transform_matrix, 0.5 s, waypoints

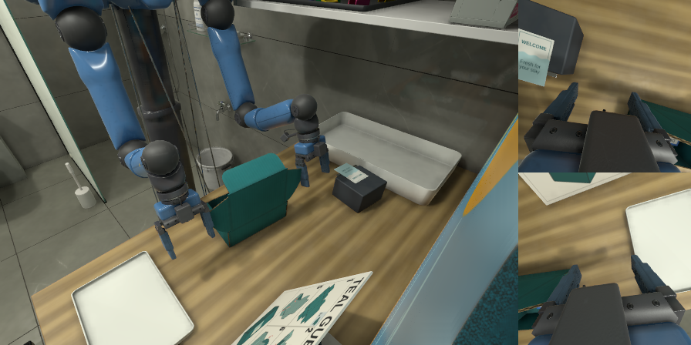R 585 -226 127, 34 -2 -94, -4 -100 0, 94. L 605 205 127, 33 2 -94, 6 -100 0, 94. Base. Camera 1010 -358 668, -61 50 -62, 63 77 0
right matrix: 0.939 -0.041 0.342 0.585 -0.037 -0.999 -0.017 -0.226 0.343 0.004 -0.939 0.127; gripper: 0.094
left matrix: 0.941 0.056 0.333 0.605 0.051 -0.998 0.023 0.205 0.334 -0.005 -0.943 0.127; gripper: 0.094
base: 0.000 0.000 0.000

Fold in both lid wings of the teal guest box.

right matrix: 0.937 -0.050 0.345 0.584 -0.046 -0.999 -0.021 -0.227 0.345 0.004 -0.938 0.128
left matrix: 0.941 0.055 0.334 0.569 0.051 -0.998 0.022 0.185 0.334 -0.003 -0.942 0.128
